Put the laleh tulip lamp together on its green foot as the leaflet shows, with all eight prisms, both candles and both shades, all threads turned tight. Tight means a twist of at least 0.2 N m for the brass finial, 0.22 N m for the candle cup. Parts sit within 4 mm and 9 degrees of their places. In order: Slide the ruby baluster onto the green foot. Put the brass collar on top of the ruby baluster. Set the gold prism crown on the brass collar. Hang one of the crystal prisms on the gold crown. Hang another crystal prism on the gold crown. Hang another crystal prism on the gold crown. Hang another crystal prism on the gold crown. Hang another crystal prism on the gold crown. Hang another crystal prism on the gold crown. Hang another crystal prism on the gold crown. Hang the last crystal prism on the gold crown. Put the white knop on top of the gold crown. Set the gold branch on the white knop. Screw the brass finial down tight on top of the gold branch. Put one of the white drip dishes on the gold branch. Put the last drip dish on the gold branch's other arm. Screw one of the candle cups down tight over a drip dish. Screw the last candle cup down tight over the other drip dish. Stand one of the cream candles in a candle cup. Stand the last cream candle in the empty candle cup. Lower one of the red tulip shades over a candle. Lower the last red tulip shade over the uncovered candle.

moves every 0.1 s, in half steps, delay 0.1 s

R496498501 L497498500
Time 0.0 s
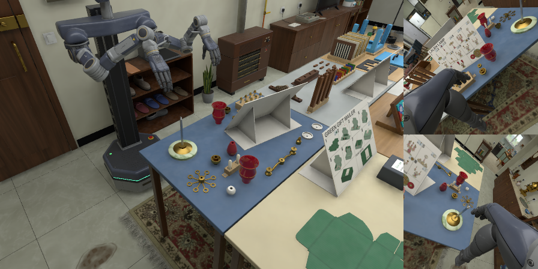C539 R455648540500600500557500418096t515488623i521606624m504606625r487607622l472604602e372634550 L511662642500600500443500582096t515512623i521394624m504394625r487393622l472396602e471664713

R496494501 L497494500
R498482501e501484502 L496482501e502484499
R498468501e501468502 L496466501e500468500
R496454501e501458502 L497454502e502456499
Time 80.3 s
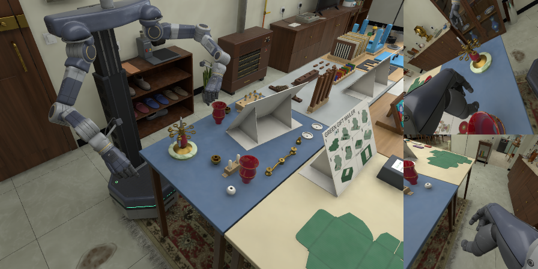C539 R433689434532591525560501420025t515519624i515574625m507544574r490540566l479539559e351664489 L514685559500600497539503592012t515473624i515434625m507457574r490460566l478461560e506626649

L586514575501466502500e443486593
L586516575501466502500e445486584
L585516574502466499500e445490577
L584514574502466499500e447488572
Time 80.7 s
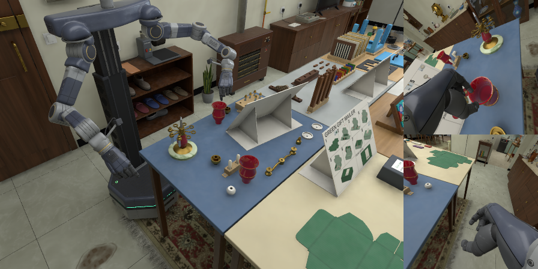C539 R433689434532591525560501420025t515519624i515574625m507544574r490540566l479539559e351663489 L531687577500600498514502599012t515473624i515434625m507457574r490460566l478461560e500626659

L584514576503466501500e449486567
L586514575503466501500e454490558
L586514575500466500500e457496552
L586516575500466500500e458494549
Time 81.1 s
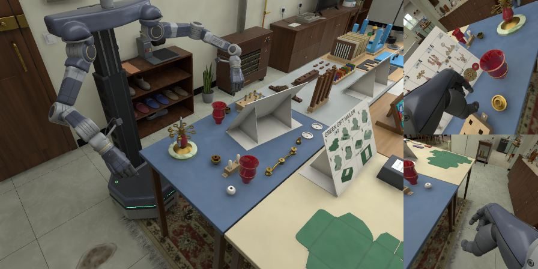C539 R433689434532591525560501420025t515519624i515574625m507544574r490540566l479539559e351664489 L546690592500600499491501600012t515473624i515434625m507457574r490460566l478461560e497627663

L584520574502466499500e465492544
L579524570502468499500
L564528555500474500500
L547528536500480500500
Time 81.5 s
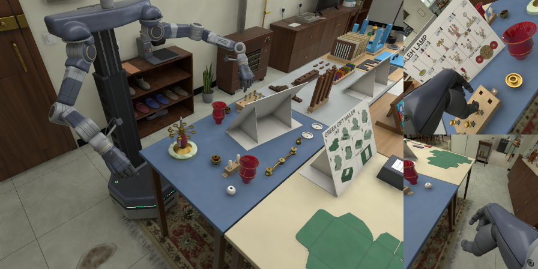C539 R433689434532591525560501420025t515519624i515574625m507544574r490540566l479539559e351664489 L565694610500600500463500593012t515473624i515434625m507457574r490460566l478461560e497629663

L527520516502488499500
L513510505
hold
hold
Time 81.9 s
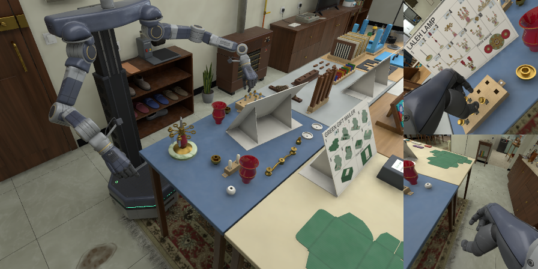C539 R433689434532592525560501420025t515519624i515574625m507544574r490540566l479539559e351664489 L570697615500600500454500589012t515473624i515434625m507457574r490460566l478461560e497631661

L508522499
L509542500500502500500
L510552498e469512534
L511546500
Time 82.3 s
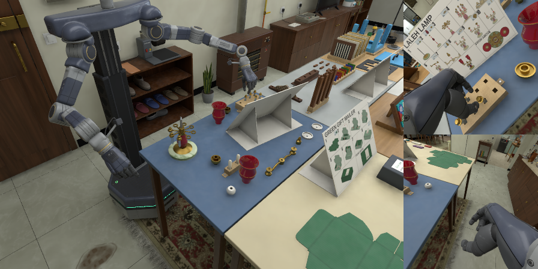C539 R433689434532591525560501420025t515519624i515574625m507544574r490540566l479539559e351664489 L570701615500600500454500589012t515473624i515434625m507457574r490460566l478461560e497633660

L508530499
L509512500
hold
hold
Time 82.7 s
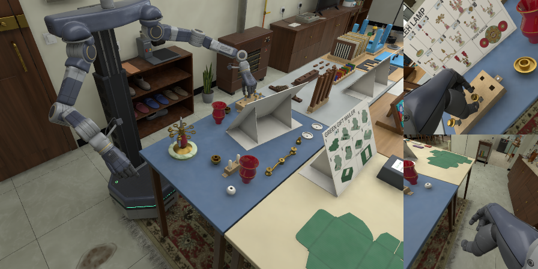C539 R433689434532591525560501420025t515519624i515574625m507544574r490540566l479539559e351664489 L571707615500600500455500589012t515473624i515434625m507457574r490460566l478461560e498636658

Lt500496500i500504500
Li501505500
Lt500496500i501505500
Lt500496500i501505500
Li500505500
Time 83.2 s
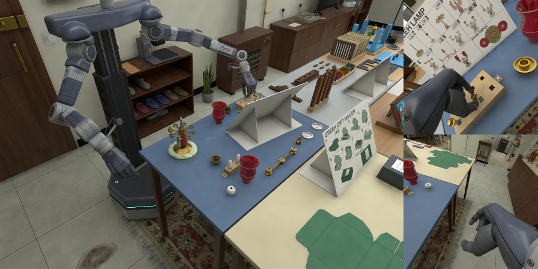C539 R433689434532591525560501420025t515519624i515574625m507544574r490540566l479539559e351664489 L570707615500600500455500589006t515469624i516438626m507457574r490460566l478461560e498636658

Lt500496500
Lt500499500
Lt500493498i501507497m500500499r500500499l501500499
L509502500t501488496i502513495m500500497r500500497l501500497
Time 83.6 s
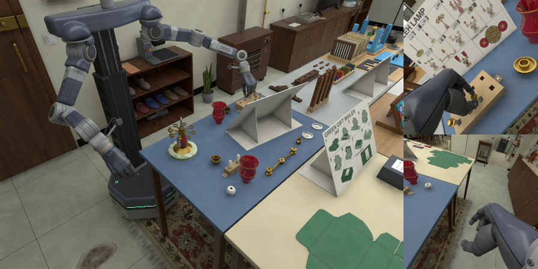C539 R433689434532591525560501420025t515519624i515574625m507544574r490540566l479539559e351664489 L570707615500600500455500589003t515467625i516441626m507457574r490460566l478461560e498636658

L509496500t501484494i503516493
L509478500i503515494m500500497r500500497
L508458499m500500497r500500497l501500498
L504442494m500500497l501500498
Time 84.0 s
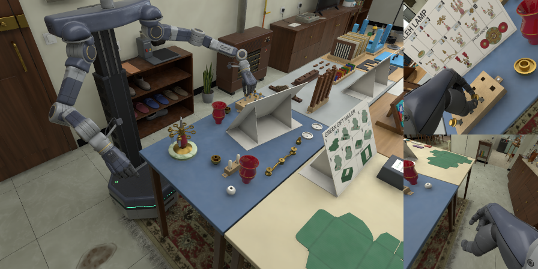C539 R433689434532591525560501420025t515519624i515574625m507544574r490540566l479539559e351664489 L571705615500600500455500589001t515466624i516443625m507457571r490460563l479461557e498635659

L497436488t502485495m500500497r500500497l500500498e461444570
L483432468m500500497r500500497l500500498
L469434446
L459440433m500500497r500499498l500499498
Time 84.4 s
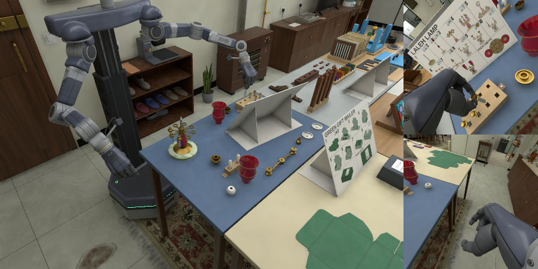C539 R433689434532591525560501420025t515519624i515574625m507544574r490540566l479539559e351664489 L568690612500600500455500589001t514466624i517443625m507457567r490460559l479461554e497626664

L455446428498500501500e459438556
L453452425e464438547
Re470512531 L451460421t503484495m500499498r499499499l500499499e467438539
L450466417e473440532
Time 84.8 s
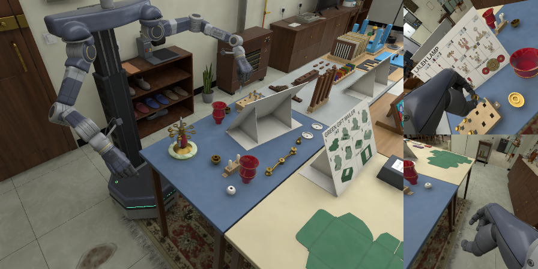C539 R433689434532591525560501420025t515519624i515574625m507544574r490540566l479539559e351663489 L557677597501600500455500589001t514466624i517443625m507457564r491459558l479460552e497615666

L447472416e478438523
L446478414497500499500t504485495m500499499r500499499l500499499e480436518
L446484414e484436509
L446488414
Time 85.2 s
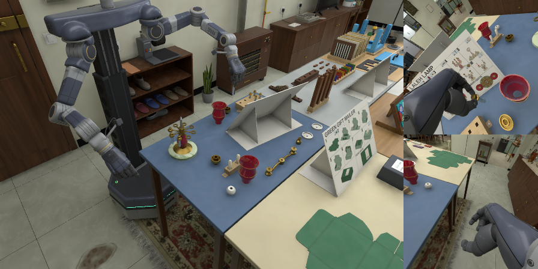C539 R433689434531591525560501420025t515519624i515574625m507544574r490540566l479539559e351664489 L544670578501600500455501589001t515466624i517443625m507455563r490459557l478459552e500605661

L448494414
L447496412
L447498412499500498500e501466482
L447500412e504474479
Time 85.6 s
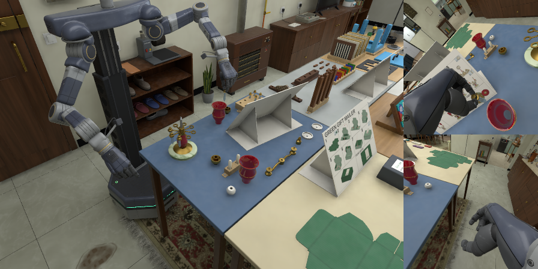C539 R433689434532591525560501420025t515519624i515574625m507544574r490540566l479539559e351663489 L530668559501600499455501589002t516466624i517443625m507455562r490458556l478458551e506598650

L447498412e505472472
L449498411e506472464
L447500412e506478454
L447500410e505478452
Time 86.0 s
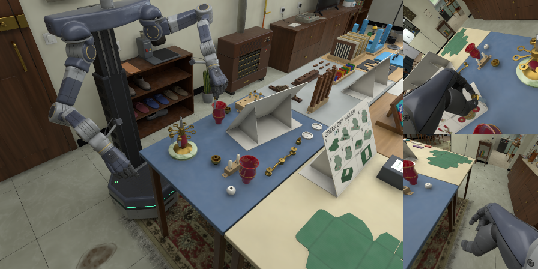C539 R433689434532591525560501420025t515519624i515574625m507544574r490540566l479539559e351664489 L517668540502600499455502589002t516466624i517443625m507455562r490458556l478458551e511598634

L447500410497500499500e501480445
L445500411e498484437
L443500412e494484433
L444500409e488482429
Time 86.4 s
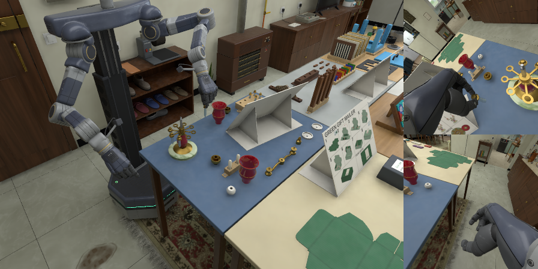C539 R433689434532591525560501420025t515519624i515574625m507544574r490540566l479539559e351663489 L504668521503600499455502589002t516466624i517443625m507455562r490458556l478458551e513599614

L444502409500500500500
L446506413
L450512422499500498500e474486433
L466522443
